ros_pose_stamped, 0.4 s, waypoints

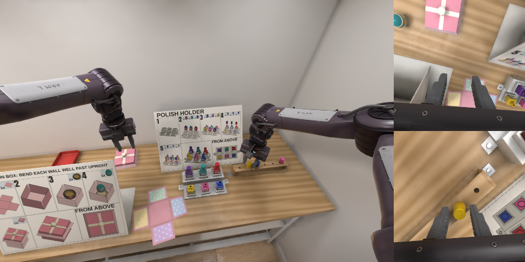R 554 -323 75, 0 0 -100, 64 77 0, 34. L 610 205 214, 0 0 -100, 17 -99 0, 40. Base. Camera 140 -13 699, 73 -11 -68, -14 -99 0
right_pose: {position: {x: 0.5544, y: -0.3230, z: 0.0751}, orientation: {x: -0.342, y: -0.940, z: -0.001, w: 0.003}}
right_gripper: {position: 0.0338}
left_pose: {position: {x: 0.6099, y: 0.2054, z: 0.2138}, orientation: {x: 0.996, y: 0.086, z: 0.001, w: 0.000}}
left_gripper: {position: 0.0401}
base: {forward: 0.0000, left: 0.0000, turn_left: 0.000}

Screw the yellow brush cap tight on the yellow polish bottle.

right_pose: {position: {x: 0.5535, y: -0.3225, z: 0.0686}, orientation: {x: -0.342, y: -0.940, z: -0.001, w: 0.002}}
left_pose: {position: {x: 0.6097, y: 0.2053, z: 0.2139}, orientation: {x: 0.996, y: 0.086, z: -0.004, w: -0.001}}
base: {forward: 0.0002, left: 0.0001, turn_left: 0.000}
